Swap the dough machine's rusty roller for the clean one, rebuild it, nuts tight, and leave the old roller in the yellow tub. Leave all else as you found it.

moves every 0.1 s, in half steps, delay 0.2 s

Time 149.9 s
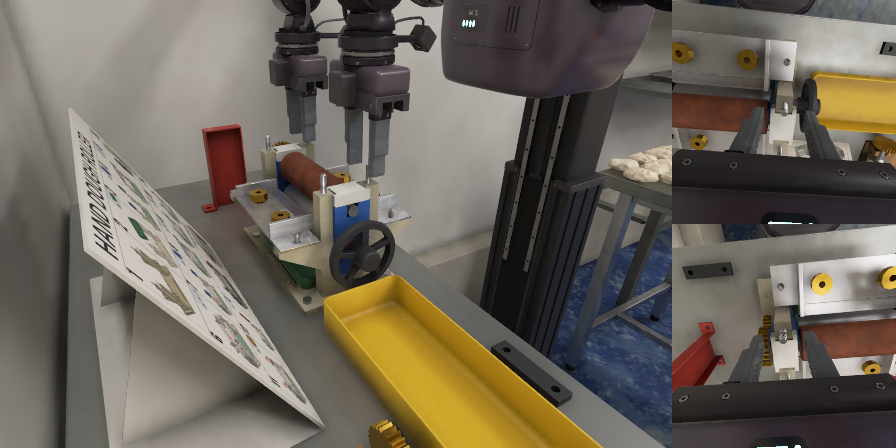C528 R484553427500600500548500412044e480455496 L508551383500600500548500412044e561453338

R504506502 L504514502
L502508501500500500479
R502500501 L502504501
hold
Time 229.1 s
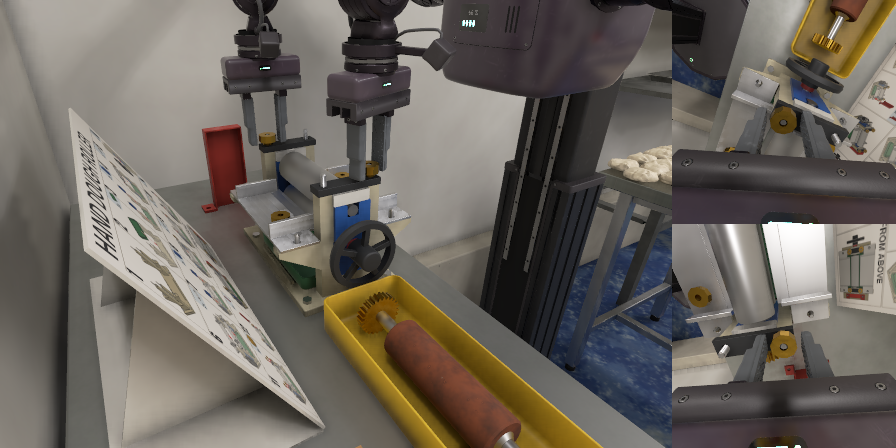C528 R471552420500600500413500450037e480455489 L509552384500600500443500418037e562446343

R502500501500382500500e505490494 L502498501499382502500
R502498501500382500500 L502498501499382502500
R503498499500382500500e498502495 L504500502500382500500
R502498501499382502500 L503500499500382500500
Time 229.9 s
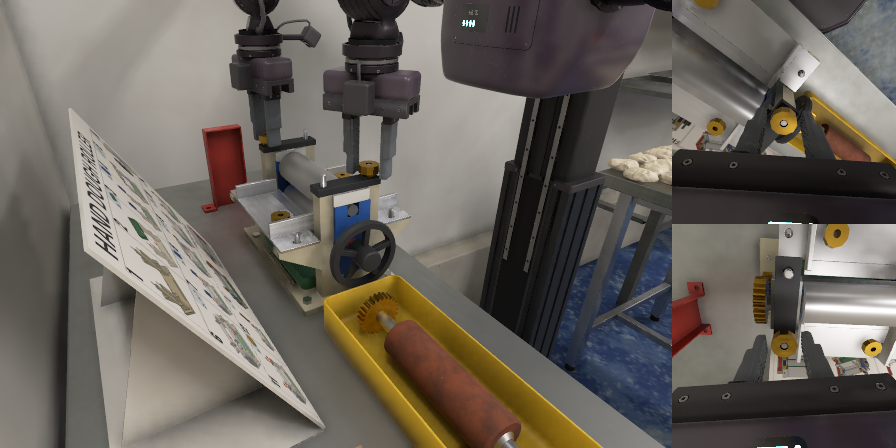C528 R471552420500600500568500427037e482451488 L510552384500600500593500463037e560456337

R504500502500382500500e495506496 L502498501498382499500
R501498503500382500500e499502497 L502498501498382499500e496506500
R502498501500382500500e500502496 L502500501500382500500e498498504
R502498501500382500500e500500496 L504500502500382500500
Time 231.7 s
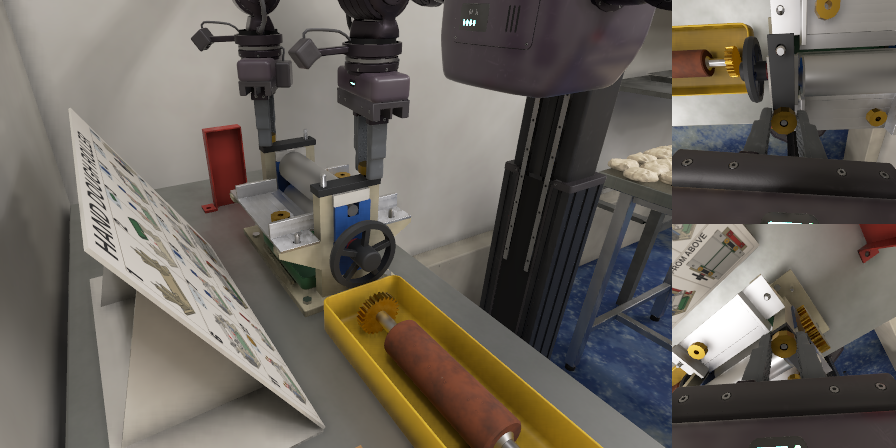C528 R471552420500600500505500600026e484448487 L510552384500600500464500593026e560459336

R502500501500612500500 L502500501500612500500e501480512
R502500501500614500500 L502500501500614500500
R502500501500614500500 L502500501501614498500e500480513
R502500501500614500500 L502500501501614498500
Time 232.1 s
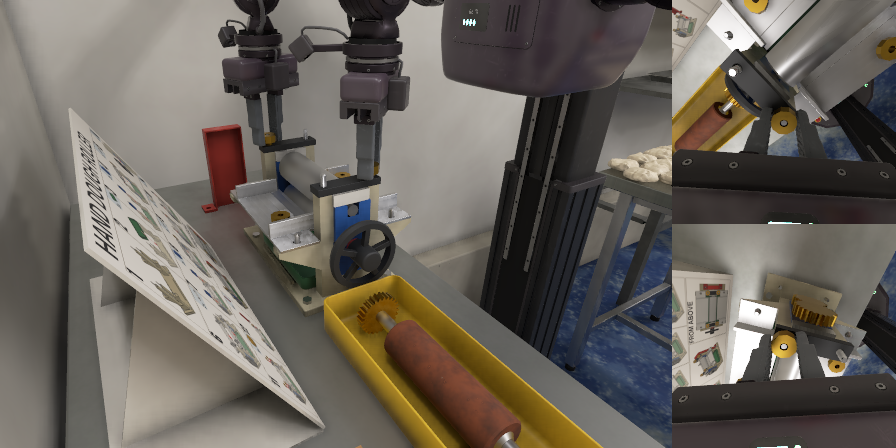C528 R471552420500600500574500568026e481453489 L510552384500600500541500591026e560455338

R502500501500614500500e490520502 L502500501500614500500e499480515
R502500501500612500500 L502500501500614500500
R502500501500612500500 L502500501500614500500e500478520
R502500501500614500500e499502497 L502500501500614500500
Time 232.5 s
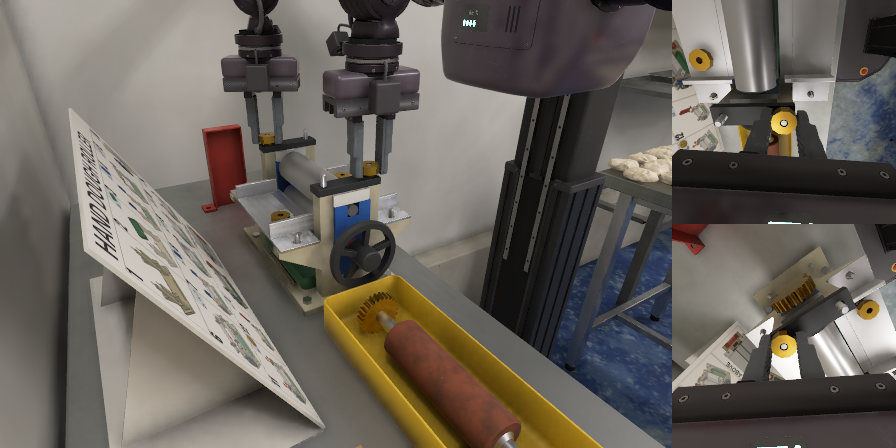C528 R471552420500600500599500487026e478458490 L510552384500600500596500528026e561450340

R502500501500614500500 L502500501500614500500
R502500501500614500500e499502497 L502500501500616500500
R502500501500614500500e502496496 L502500501500614500500
R502500501500612500500 L502500501498614499500
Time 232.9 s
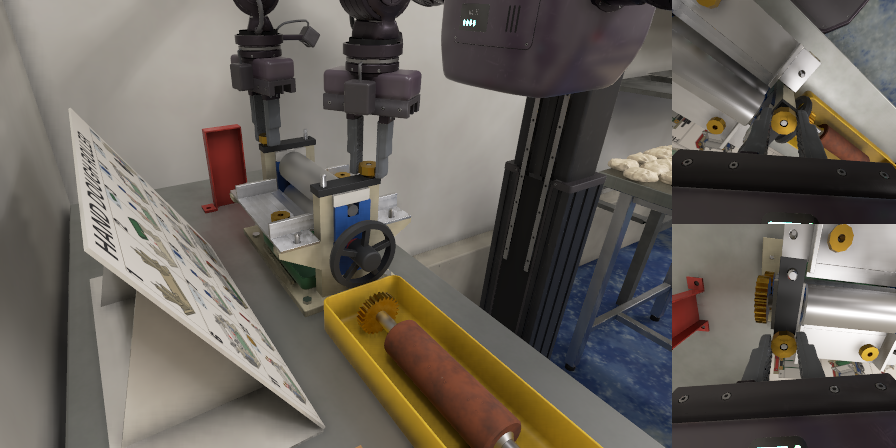C528 R471552420500600500555500417026e477460491 L510552384500600500583500445026e562445344

R502500501500612500500e499502497 L502500501498614499500e495494511
R502500501500614500500e500498496 L502500501500614500500
R502500501500614500500e501498498 L502500501500614500500e493504501
R502500501500614500500e500500496 L502500501498614499500
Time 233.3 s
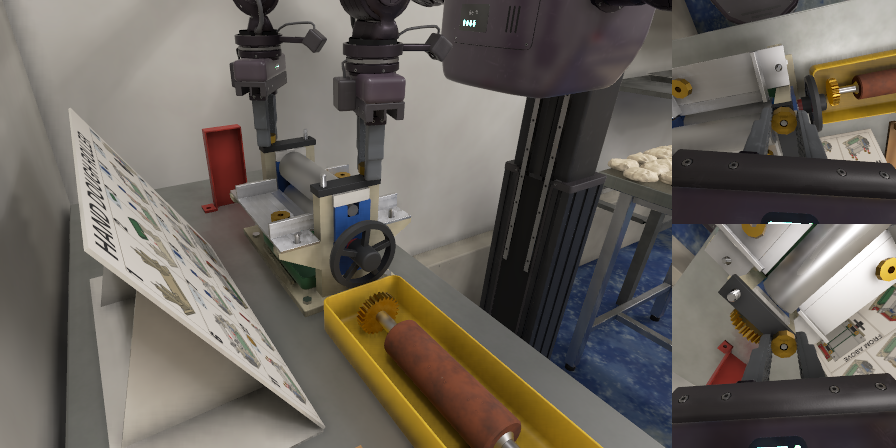C528 R471552420500600500473500404026e478460491 L510552384500600500511500401026e562442347

R502500501500614500500 L502500501500614500500e494506499
R502500501498612499500e500502496 L502500501500614500500
R502500501498608499500 L502500501500610500500e495508497
R502500501500584500500 L502500501500584500500
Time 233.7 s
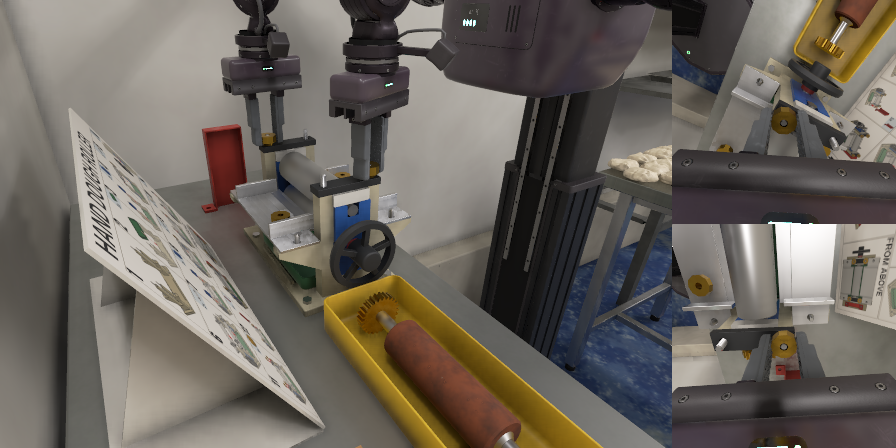C528 R471552420500600500409500458026e477460491 L510552384500600500432500427026e562441348

R502500501500556500500e498504499 L502500501500556500500
R502500501500544500500e505488494 L502500501500544500500
R502498501500540500500 L502500501500540500500e495508497
R502498501500540500500 L502500501500540500500e493516488
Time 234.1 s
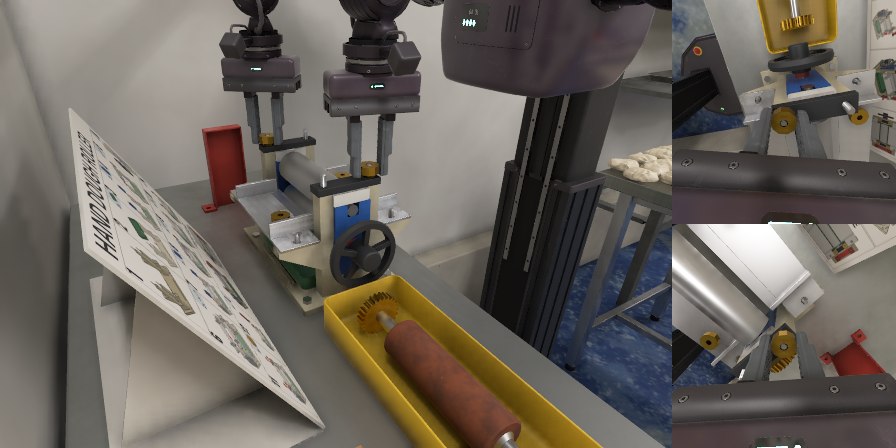C528 R471552420500600500402500520026e477461491 L510552384500600500401500483026e562441348

R502498501500542500500 L502500501500542500500
R502500501500542500500 L502500501500542500500
R502500501500540500500e499504497 L502500501500540500500
R502500501500526500500 L502500501500526500500
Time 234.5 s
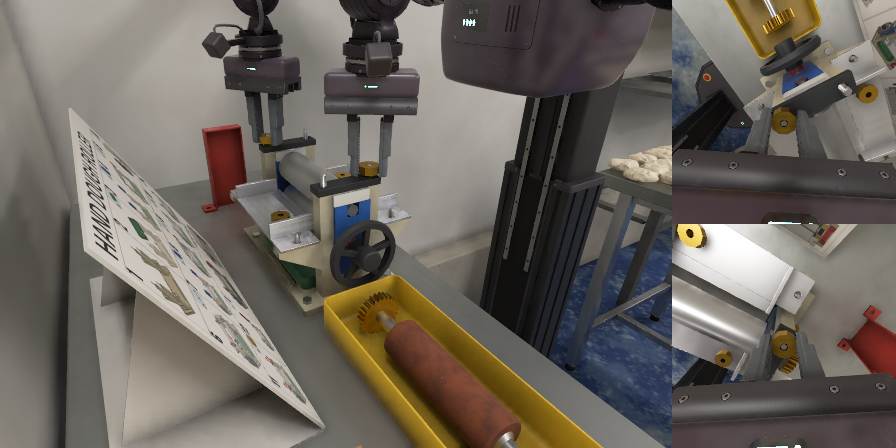C528 R471552420500600500413500549026e477460491 L510552384500600500401500513026e562442347

R502500501500512500500 L502500501500512500500
hold
hold
R502498501500504500516 L502498501500504500516
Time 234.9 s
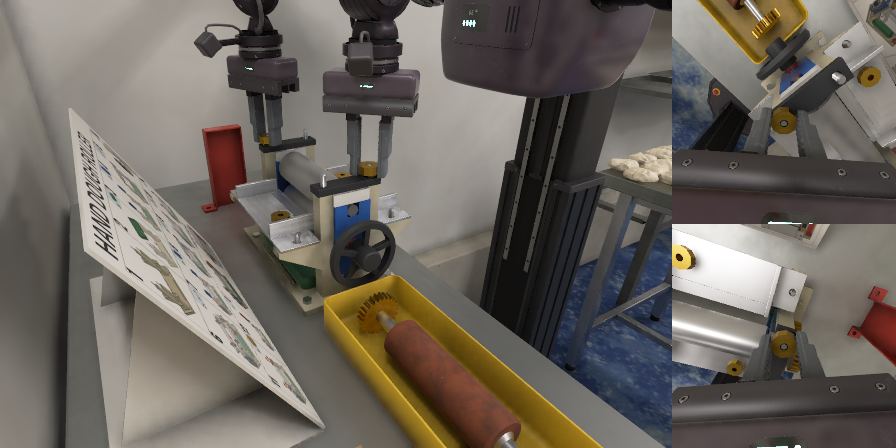C528 R471552420500600500422500563026e477461491 L510552384500600500405500530026e562441348

hold
R502496501
hold
hold
hold
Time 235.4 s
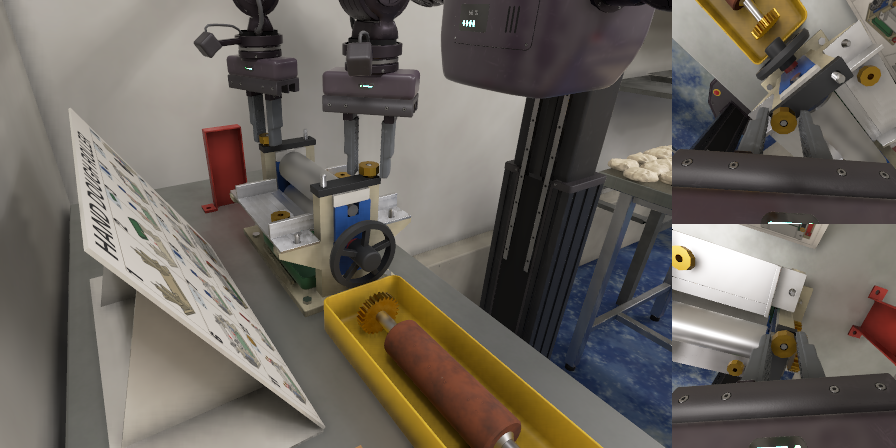C528 R471552420500600500423500564026e477461491 L510552384500600500405500531040e562441348

hold
hold
R502492501 L502490501
R502482501 L502480501
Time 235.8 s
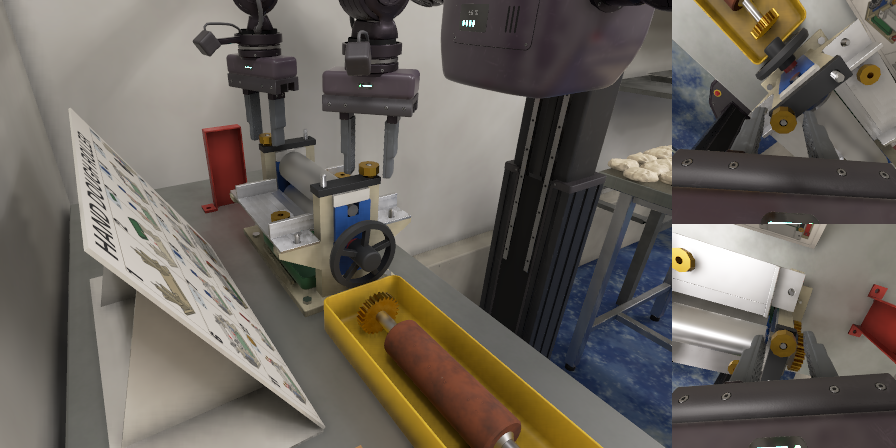C528 R471552420500600500424500565042e477461491 L510552384500600500405500532042e562441348

R504472502e509478500 L504472502
R504468500e515466496 L504468502500498500500
R506470501500498500500e512474497 L498462499500484500500
R511476501500494500500 L489460499500466500500
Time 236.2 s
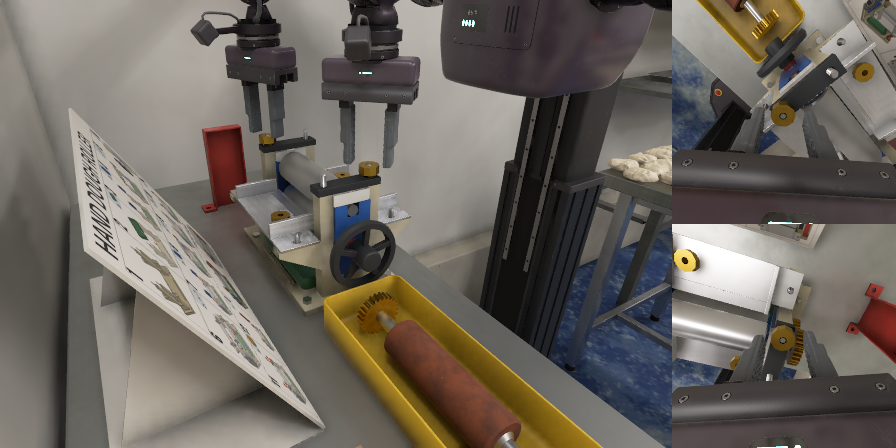C528 R471548420500600500424500565042e478458491 L509548384500600500405500531042e564439348

R517482501500486500500 L480474500500442500500
R524490500500478500500 L476490500500420500500
R532498502500468500500 L476500500500408500500
R539506503500460500500 L476502500500404500500
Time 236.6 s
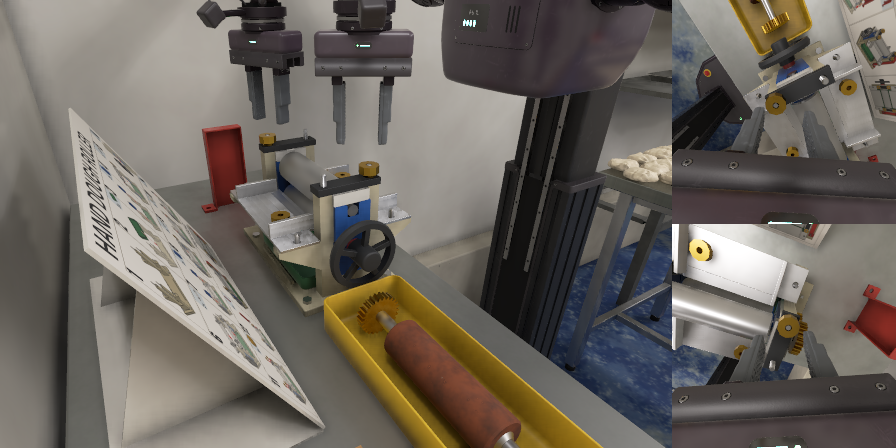C528 R473543420500600500419500559042e481454492 L506541384500600500400500498042e566438348

R541510502500454500500 L478504501498402499500e473522501
R544514501500452500500e504494491 L478504501497402501500e473522501
R541516502500452500500e502494490 L478504501499402502500e475526497
R541516502500450500500e501498489 L480504500500402500500e478526496
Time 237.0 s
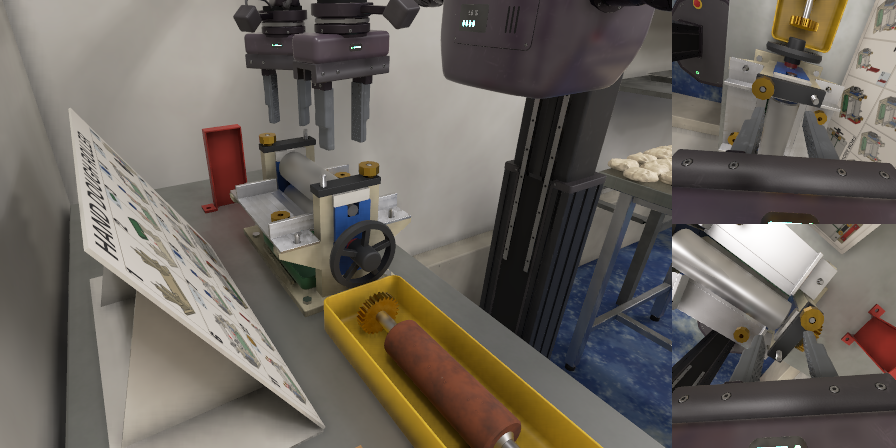C528 R481545420500600500405500530042e481453492 L500542384501600500427500432042e561443347

R541516502500450500500e501500489 L480504500500402500500e477526498
R541518502500452500500e496508489 L478504499499402502500e477526498
R541518502500452500500 L478504499499402502500e478526499
R543518503500452500500 L480504500500402500500e478526501
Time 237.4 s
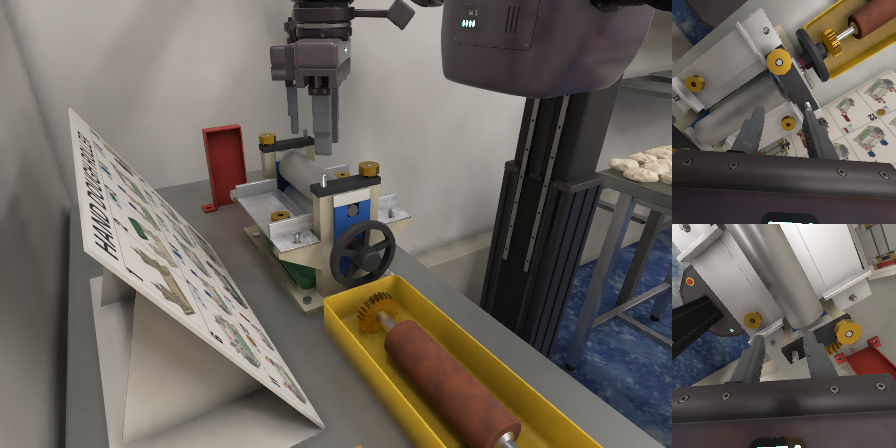C528 R490549421500600500400500493042e482452490 L495543384501600500493500400042e556449346

R541520502500456500500 L480504500500402500500e481516509
R539524503500464500500 L480504500499402502500e482508514
R528526502498478499500 L479504501499402502500e481510513
R515526501500488500500 L478504501500402500500e479508517
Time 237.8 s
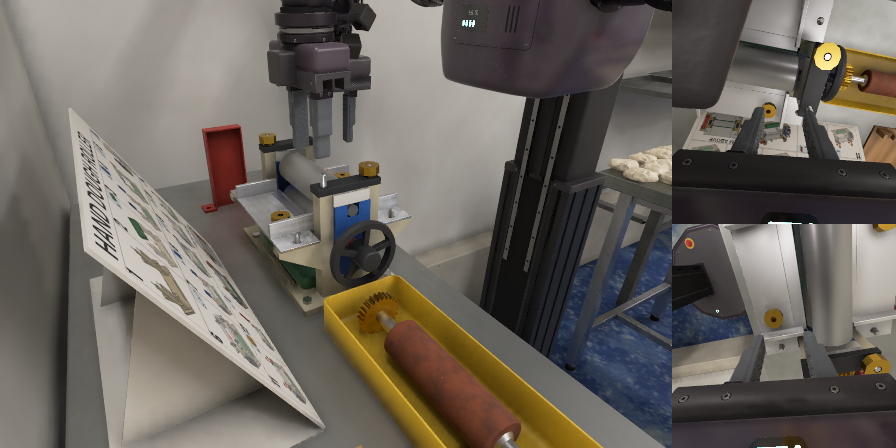C528 R498554421500600500409500459042e481453487 L490544384500600500563500422042e552453346

R508528502 L476508500500402500500e477514516
R504528500 L476512500500402500500e477516516
R503518499 L476522500500406500500e477518516
R502504501 L477532498499412502500e474530512
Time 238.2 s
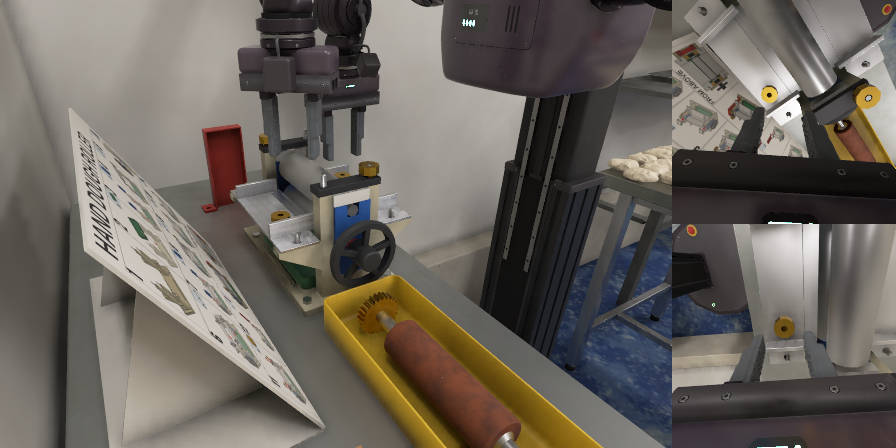C528 R501560421500600500412500452042e480455483 L484546384500600500599500486042e548455349

L482548500499434502500
L490556502500458500500
L496550500500480500500
L500536500
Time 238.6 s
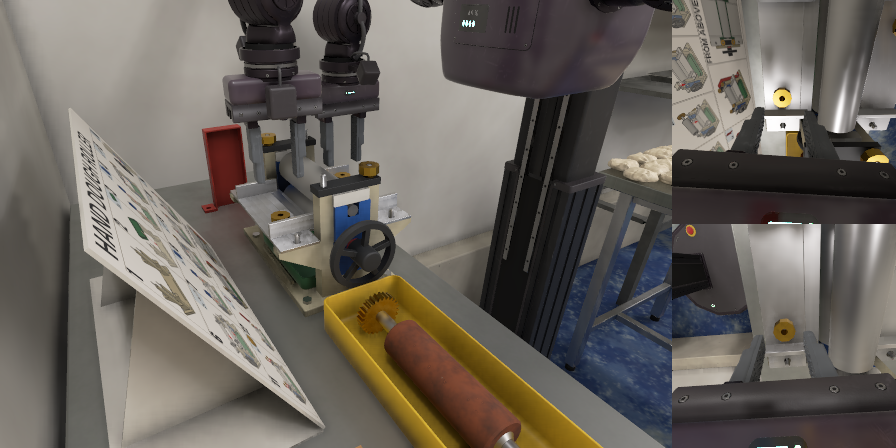C528 R501561421500600500412500452042e480456483 L479555383500600500591500542042e544461351

L503516499
hold
hold
L504498502
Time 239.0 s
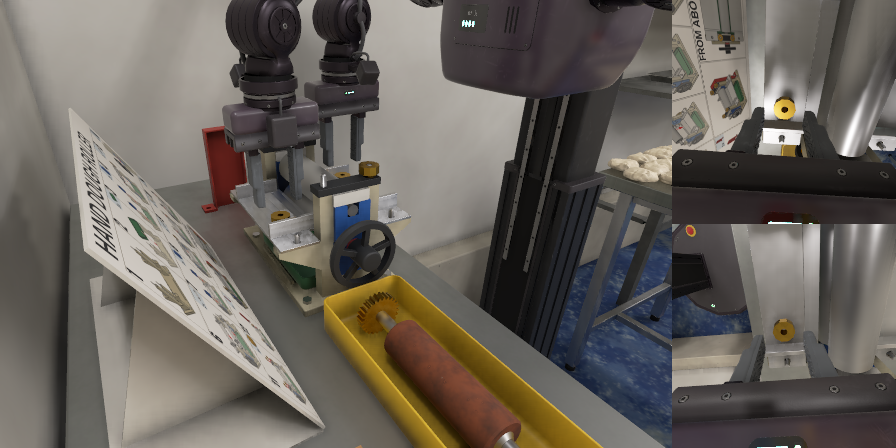C528 R501561421500600500412500452042e480456483 L479562383500600500588500547042e541466351

R502502501 L504500502
R501512498 L502512501
R501524498 L503522499
R503530499 L503528499
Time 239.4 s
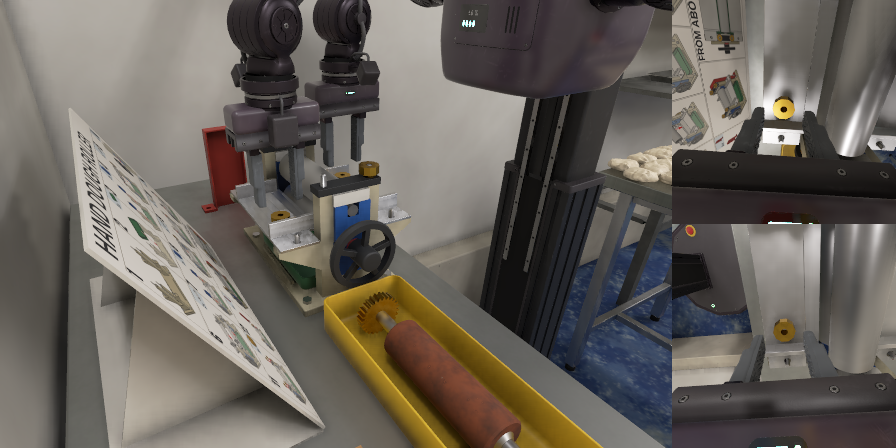C528 R501562421500600500412500452042e480456483 L479562383500600500588500547042e541466351

R503530499 L503530499
R502522501 L504522500
R504514502497500501479 L504514500500500500479
R504506502 L504506502
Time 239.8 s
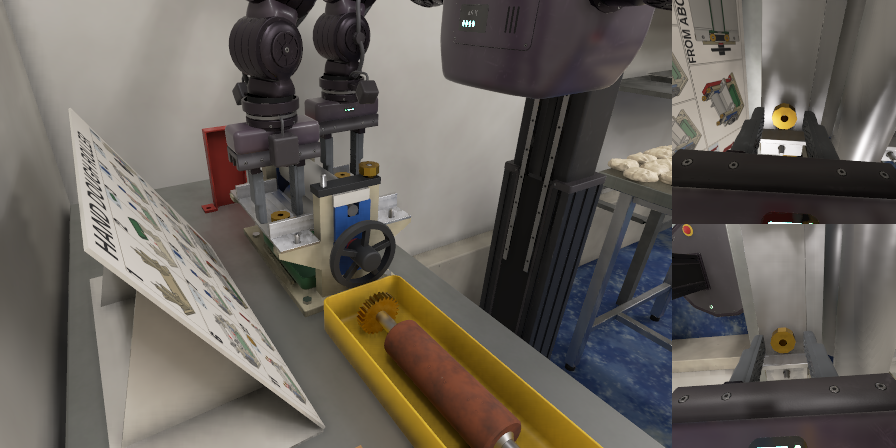C528 R501568421500600500412500452042e478460480 L479568383500600500588500547042e540470351

R504502502500500500500 L502502501
hold
hold
hold
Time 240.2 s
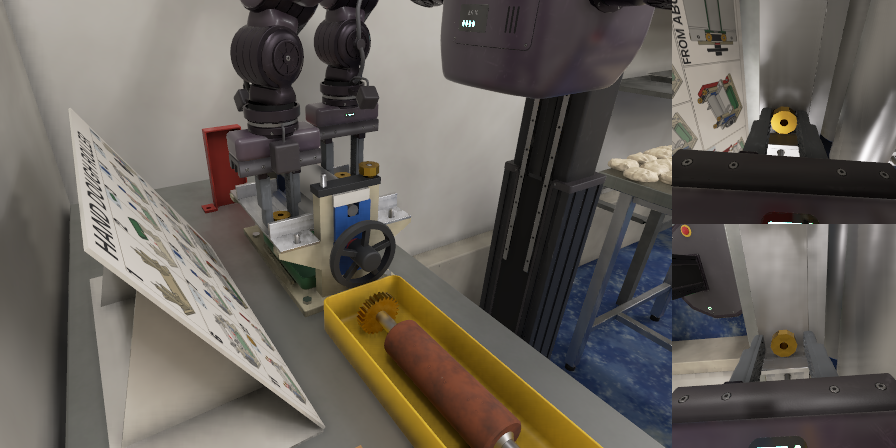C528 R501570421500600499412500452040e478461480 L479570383500600500588500547026e540471351

R502500501 L502500501500500500492
hold
R502500501500500500492
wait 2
R502488501 L502488501
R502476501 L502476501
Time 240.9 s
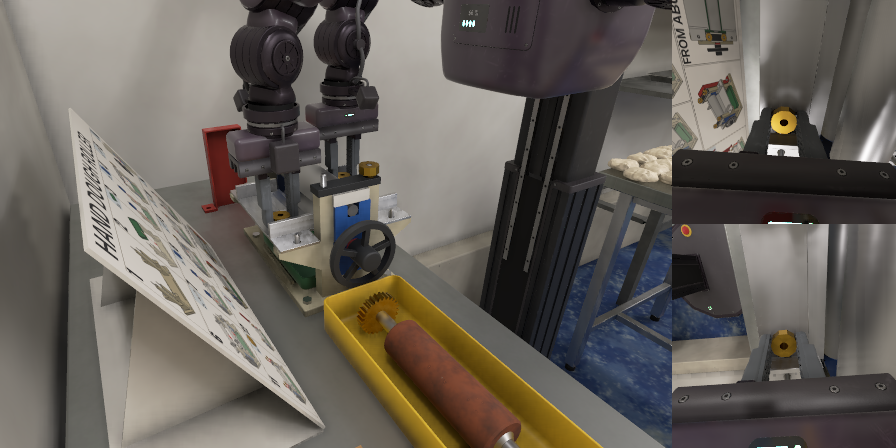C528 R501570421500600499412500452026e478461480 L479570383501600500588500547026e540471351

R502464501 L504462500
R502454501500498500500 L506456501e505476504
R502438501500486500500 L504456500500498500500e506472505
R498430504500468500500 L504460500500494500500
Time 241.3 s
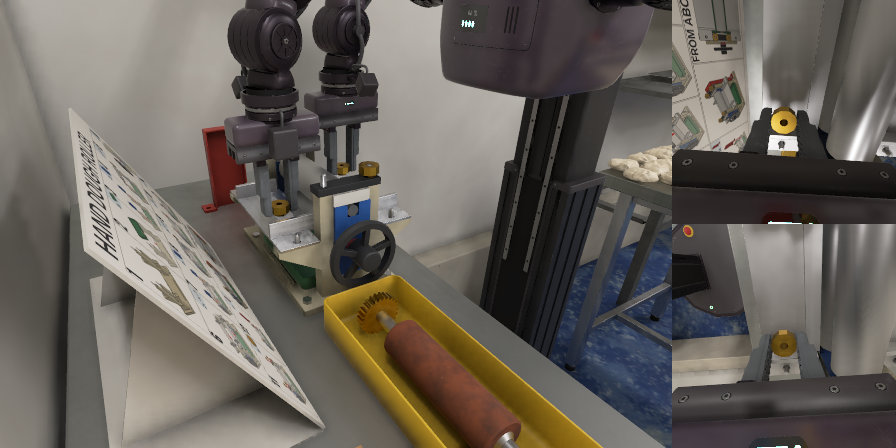C528 R501564421500600499412500452026e479459482 L479564383501600500588500547026e541469351

R493438506500440500500e522458524 L510458498500482500500
R489452506500416500500 L516454494500470500500e516476494
R487466505501404503500 L519458491500458500500e518472495
R489478506501400503500 L522468491500450500500e515482492
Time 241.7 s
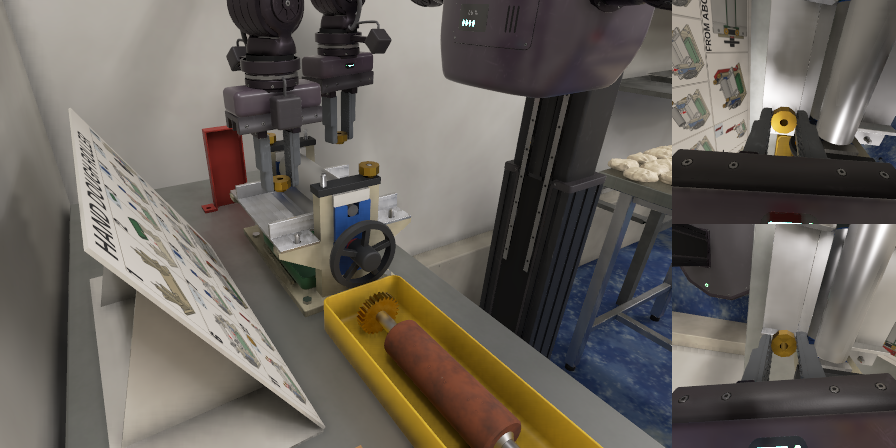C528 R500551422501600499434500425026e482451487 L480555383500600500583500555026e543464350

R489486506500400500500 L522476491500446500500e515482492
R489492506500400500500 L521482492500446500500e514486493
R489494508499400502500 L520486494500446500500e512492493
R490494506499398502500 L519486493500446500500e511488494
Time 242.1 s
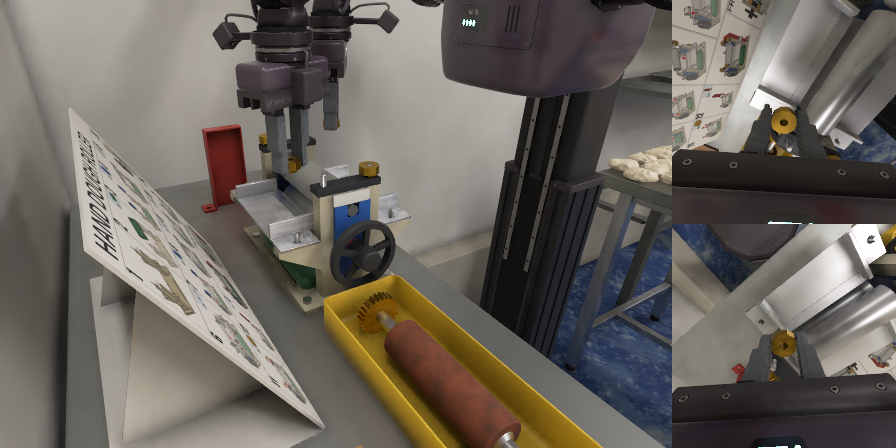C528 R496546423500600500503500400026e486444490 L484548381500600500557500582026e548458348

R490494506500400500500 L519488493500446500500e512490493
R490494506500400500500 L521488492500446500500e511498490
R491494505500398500500 L521490492500446500500e512494493
R491494505499398502500e504496502 L519490491500446500500e512490493
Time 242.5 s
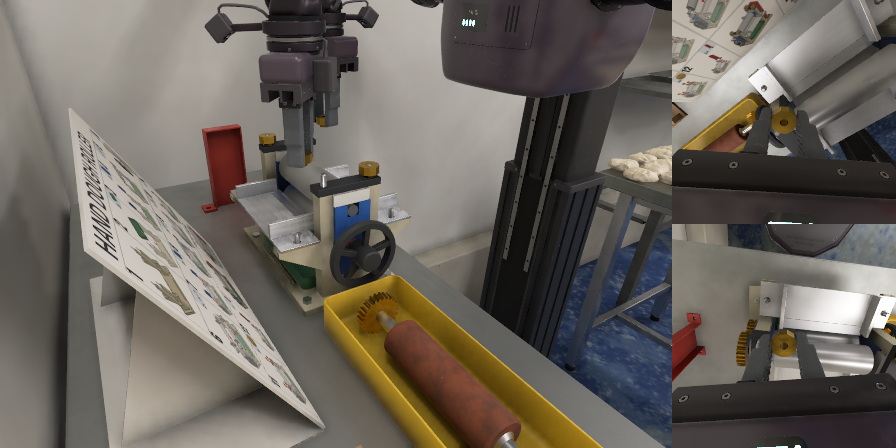C528 R494546424500600500571500430026e490440492 L488546379500600500519500598026e551455346

R490494506499398502500e496504505 L521490492500450500500e511498490
R490494506500400500500e492508507 L520492494500454500500e509506486
R490494506500400500500e495508506 L518498495500462500500e506510487
R490494506500398500500e493508506 L513504495500472500500e504510491
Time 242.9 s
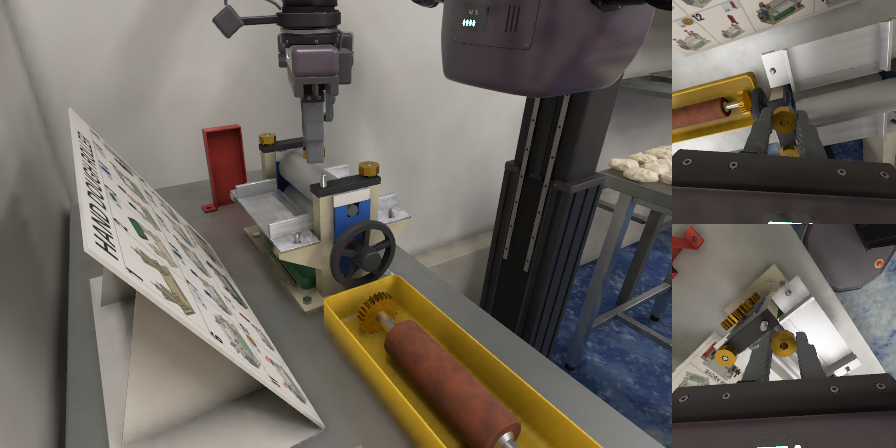C528 R491544425500600499600500500026e491439493 L492544377500600500480500598026e555454343

R488494507500398500500e495506506 L511508496500482500500
R488494507500400500500e493508506 L507512499500490500500
R489496508499406502500e495508506
R489500508499414502500e499502502
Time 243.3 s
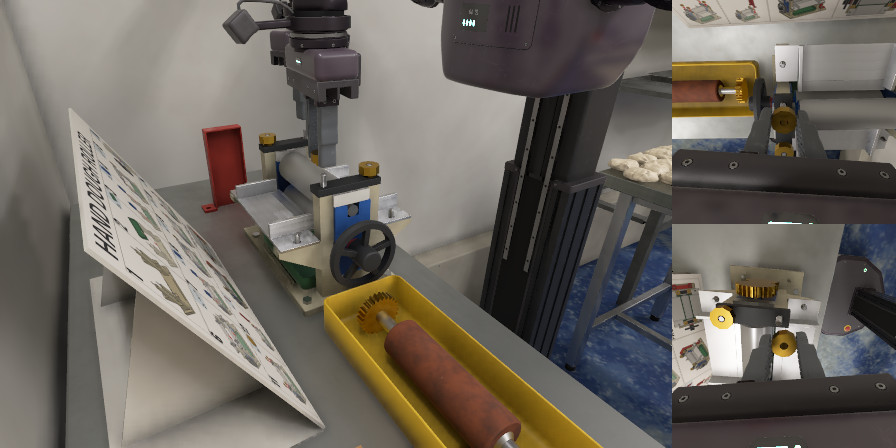C528 R488543427501600499572500569026e490440495 L494545376500600500461500592026e557455340

R493510506502438501500
R496518503500462500500
R499514502500482500500
hold
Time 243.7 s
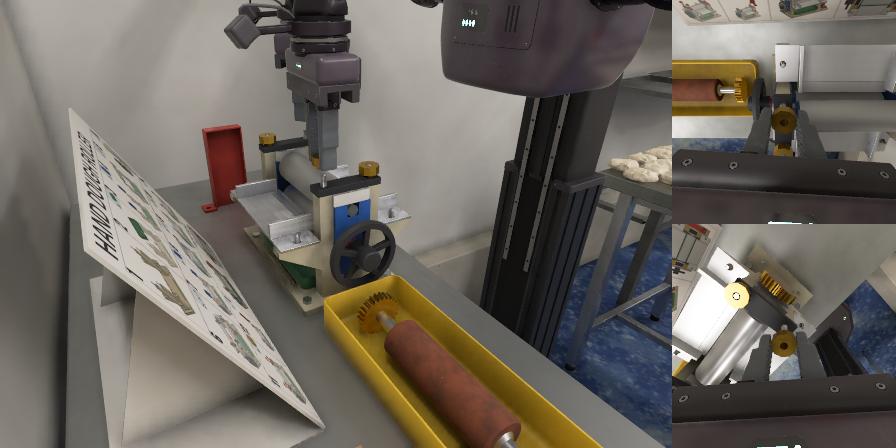C528 R486545428501600500525500597026e490441496 L495546376500600500460500592026e556456340

hold
R504498502499500502500
hold
R503498499
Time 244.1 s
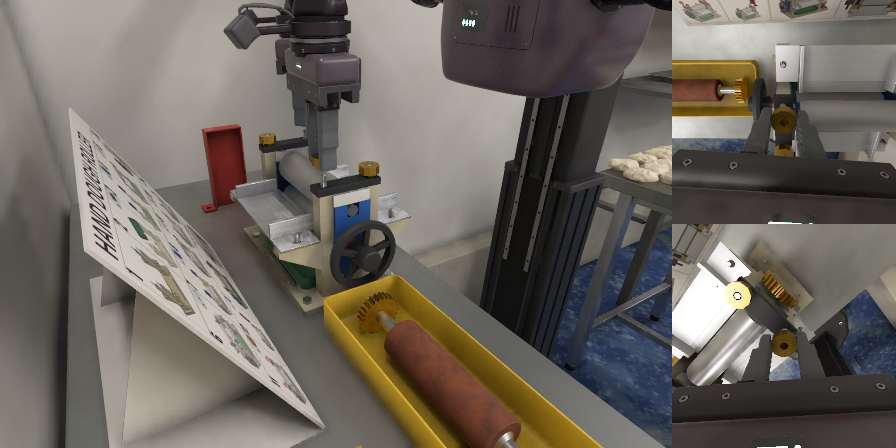C528 R485546428500600500520500598026e489441496 L495546376500600500461500592026e556456340

R503498499500498500500
R504500500500488500500 L503502499500502500500
R504504500500480500500 L503504499500504500500
R504506502 L503506499
